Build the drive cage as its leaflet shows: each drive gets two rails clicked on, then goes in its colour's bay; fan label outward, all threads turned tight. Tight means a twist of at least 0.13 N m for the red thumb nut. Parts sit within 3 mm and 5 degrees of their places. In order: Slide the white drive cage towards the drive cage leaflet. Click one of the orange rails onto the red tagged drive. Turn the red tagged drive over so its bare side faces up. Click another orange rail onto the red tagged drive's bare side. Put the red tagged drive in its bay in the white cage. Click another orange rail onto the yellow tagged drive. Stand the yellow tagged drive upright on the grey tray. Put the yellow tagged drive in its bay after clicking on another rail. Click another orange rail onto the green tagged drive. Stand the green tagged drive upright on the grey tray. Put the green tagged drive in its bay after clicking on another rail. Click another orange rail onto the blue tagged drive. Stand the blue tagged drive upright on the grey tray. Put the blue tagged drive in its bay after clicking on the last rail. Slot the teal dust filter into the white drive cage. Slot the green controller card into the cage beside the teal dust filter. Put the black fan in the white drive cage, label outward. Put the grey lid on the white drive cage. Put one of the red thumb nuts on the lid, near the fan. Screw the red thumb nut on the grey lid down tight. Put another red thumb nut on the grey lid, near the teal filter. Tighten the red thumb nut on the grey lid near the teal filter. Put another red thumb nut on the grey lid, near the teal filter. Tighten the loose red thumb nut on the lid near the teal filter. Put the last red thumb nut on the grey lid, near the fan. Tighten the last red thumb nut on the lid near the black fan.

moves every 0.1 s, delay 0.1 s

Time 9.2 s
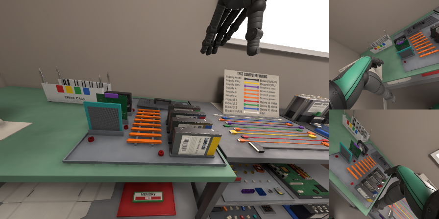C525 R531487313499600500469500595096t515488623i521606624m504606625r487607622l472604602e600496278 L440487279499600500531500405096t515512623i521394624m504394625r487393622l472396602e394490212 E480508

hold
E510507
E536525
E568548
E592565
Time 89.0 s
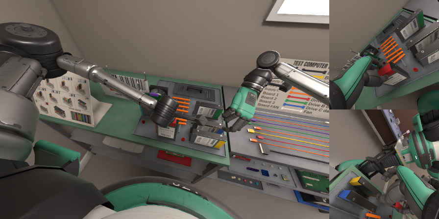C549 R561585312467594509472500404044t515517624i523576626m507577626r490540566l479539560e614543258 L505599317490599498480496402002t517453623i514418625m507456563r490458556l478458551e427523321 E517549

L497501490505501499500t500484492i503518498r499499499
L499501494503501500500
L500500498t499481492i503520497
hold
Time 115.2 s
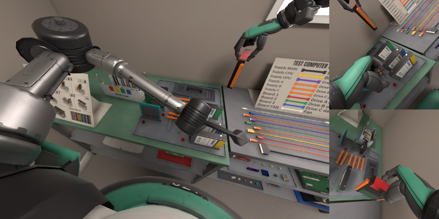C549 R587549371509599510423500564020t515527624i524562626m506563626r490543556l478541551e602527274 L533591306500600500447500415009t515470624i515437625m506456575r490460566l479461559e445521324 E517549

B500503501
B500511505
B500521511
B500532517
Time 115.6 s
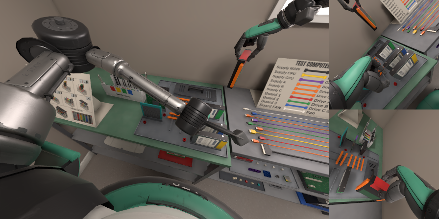C549 R586550371508599510423500564020t515527625i524562626m506563626r490543556l478541551e601527273 L532591306499600501447500415009t515470624i515437625m506456575r490460566l479461559e445521324 E517549

B500542521
B500549524
B499553527
B499555529
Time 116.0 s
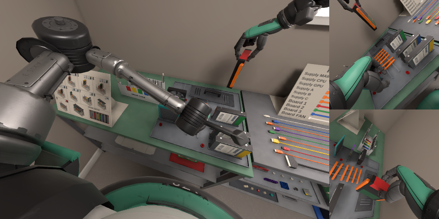C549 R586550371509599510423500564020t515527625i524562626m506563626r490543556l478541551e605527271 L533591306500600500447500415009t515470624i515437625m506456575r490460566l479461559e449521323 E517549

B499554528
B500551526
B500545523
B500538519
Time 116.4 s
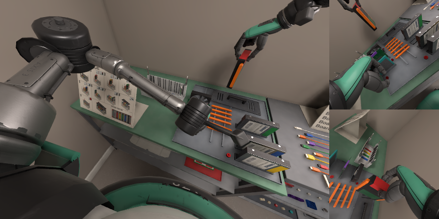C549 R587549371509599510423500564020t515527625i524562626m506563626r490543556l478541551e602527274 L533591306500600500447500415009t515470624i515437625m506456575r490460566l479461559e445521323 E517549

B500529515
B500517509
B500508504
B502510505
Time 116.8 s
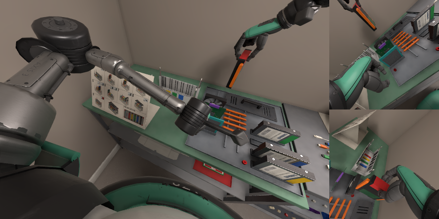C549 R587549370509599510423501564020t516527625i524562626m506563626r490543556l478541551e604527273 L533591306501600500447501415009t515470624i515437625m506456575r490460566l479461559e447521323 E517549

B504521510
B507533517
B509544523
B510553527
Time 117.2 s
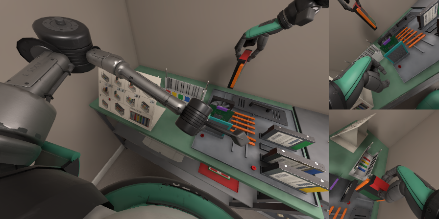C549 R587550371508599511423499564020t516527625i524562626m506563626r490543556l478541551e602527272 L532591306499600501447500415009t515470624i515437625m506456575r490460566l479461559e446521324 E517549

L495499501 B510559529
B511560530
B511557529
B510552527
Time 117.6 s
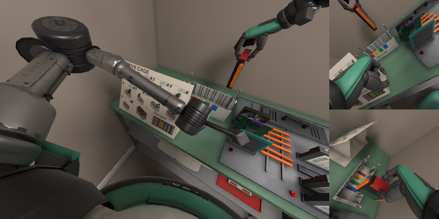C549 R587549371509599510423500564020t516527625i524562626m506563626r490543556l478541551e606527271 L533591306500600500447500415009t515470624i515437625m506456575r490460566l479461559e449521322 E517549

B508546523
B506536518
B505523512
Rt502528490
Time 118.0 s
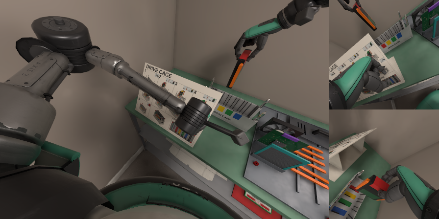C549 R587549370509599510423501564020t516527625i524562626m506563626r490543556l478541551e605527271 L533591306501600500447500415009t515470624i515437625m506456575r490460566l479461559e448521322 E517549

hold
hold
hold
hold
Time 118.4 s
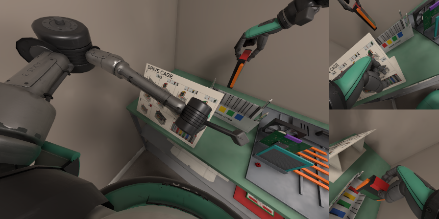C549 R587550371509599510423500564020t515527625i524562626m506563626r490543556l478541551e601527274 L533591306500600500447500415009t515470624i515437625m506456575r490460566l479461559e444521324 E517549

hold
hold
hold
hold
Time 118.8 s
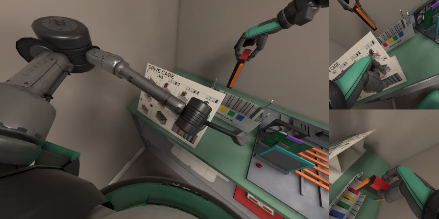C549 R587549371509599510423500564020t515527625i524562626m506563626r490543556l478541551e603527273 L533591306500600500447500415009t515470624i515437625m506456575r490460566l479461559e446521323 E517549

hold
R494504496501501502500
R489512493502502505500
R491521493502502504500
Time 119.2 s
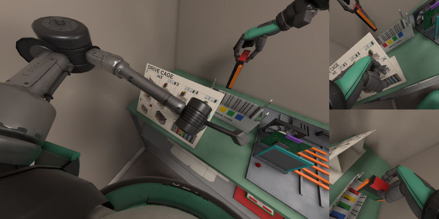C549 R585551370507599511424498565020t515527625i524562626m506563625r490543556l478541551e603528273 L533591306500600500447500415009t515470624i515437625m506456575r490460566l479461559e445521324 E517549

R495526495501501502500
R498529498
R499528499500500501500
R498525499
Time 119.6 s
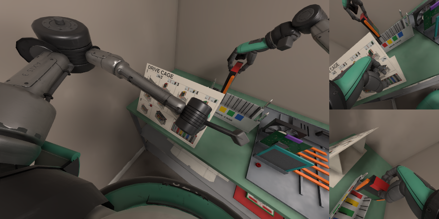C549 R583564369504599512425495566020t515527625i524562626m506563626r490543556l478541551e606536269 L533591306500600500447500415009t515470624i515437625m506456575r490460566l479461559e445521324 E517549

R498519499
R499509499
hold
hold
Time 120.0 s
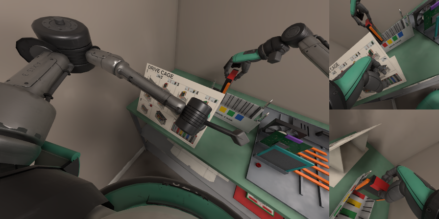C549 R583572369503599512425494566020t515527625i524562626m506563626r490543556l478541551e607541267 L533591306500600500447500415009t515470624i515437625m506456575r490460566l479461559e445521324 E517549

R501499500501500501500
R503503500
R503507500501501501500
R501509500500501501500
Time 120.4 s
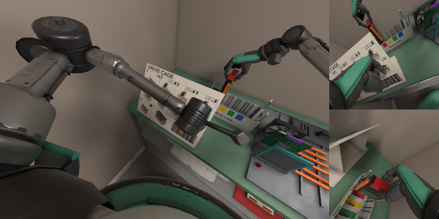C549 R584573369502599513425493566020t515527625i524562626m506563626r490543556l478541551e607542267 L533591306500600500447500415009t515470624i515437625m506456575r490460566l479461559e445521324 E517549

R501509502498500502500
R503508504497499503500
R502508504497500502500
R501507502498500501500
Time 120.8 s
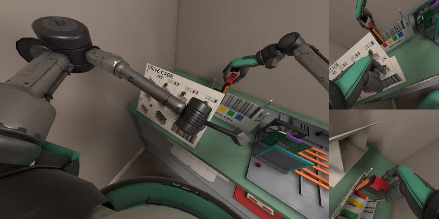C549 R585578370499599510426492566020t515527625i524562626m506563625r490543556l478541551e605543269 L533591306500600500447500415009t515470624i515437625m506456575r490460566l479461559e445521324 E517549

R500504500
hold
hold
hold
R499505500
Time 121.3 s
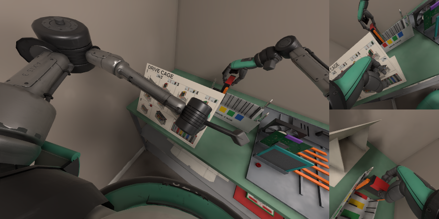C549 R585581371498600508426493566020t515527625i524562626m506563626r490543556l478541551e603544270 L533591306500600500447500415009t515470624i515437625m506456575r490460566l479461559e445521324 E517549

R499513500e500503499
R499520499e500506498
R500522500e498508499
R499521500e496509501
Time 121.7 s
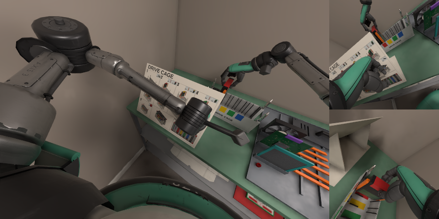C549 R585587371498600508426493566020t515527625i524562626m506563626r490543556l478541551e603546270 L533591306500600500447500415009t515470624i515437625m506456575r490460566l479461559e445521324 E517549

R499518499e497508500
R499513499e499505498
R499509499
R500503500
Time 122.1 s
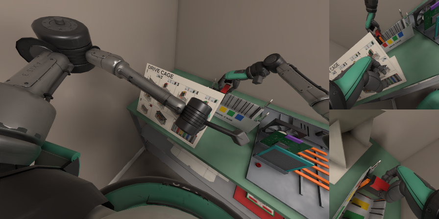C549 R585595371498600508426493566020t515527625i524562626m506563626r490543556l478541551e601549270 L533591306500600500447500415009t515470624i515437625m506456575r490460566l479461559e445521324 E517549

R500499500
hold
hold
hold
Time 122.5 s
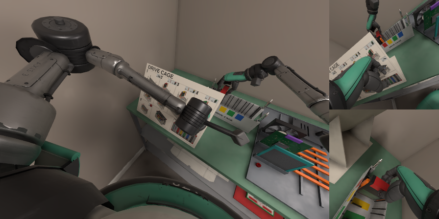C549 R585598371498600508426493567020t515527625i524562626m506563626r490543556l478541551e601550270 L533591306500600500447500415009t515470624i515437625m506456575r490460566l479461559e445521324 E517549

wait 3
R499497500
hold
hold
Rt502528490i497485495m500487493
R500498500t501521493i498489496m500490495
Rt500507499i500496499m500497499
R500498499500501500500t500499500i501500500m499500500
Rt500499500i500501500m499501500
R500499499500500500500t500499500i500502500m499502500
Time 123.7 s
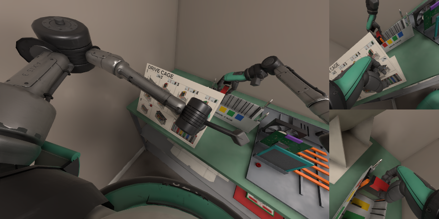C549 R585598371498600508426493567023t515525625i524562626m506563626r490543556l478541551e601550270 L533591306500600500447500415009t515470624i515437625m506456575r490460566l479461559e445521324 E517549

R500500499500499500500t500499500i500503500m500503500
R500499500t500496499i500507499m500506499r500499501l500499501
R500492500r500497503l500499504
R500484499t500499500m500503500r500498506l500499503
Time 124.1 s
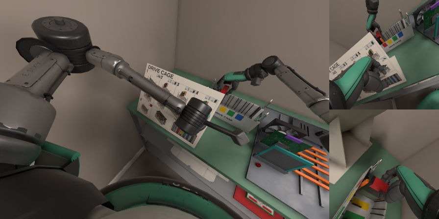C549 R585597371498600509426493566028t515523625i524566626m506567626r490543556l478541551e601549270 L533591306500600500447500415009t515470624i515437625m506456575r490460566l479461559e445521324 E517549

R501478498t500502500i500501500r500500505l501499506
R501475498r500500503
R501475499r500500502l501499504
R500478500r500500502
